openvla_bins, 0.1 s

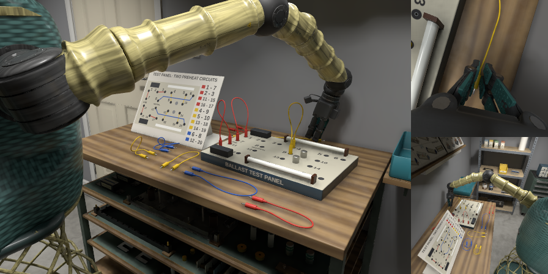R 419 -8 1208, -21 85 49, 63 -27 73, 11. Base. Camera 441, -2 -95 -33

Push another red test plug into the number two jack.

140 132 121 127 128 127 1 128 128 128
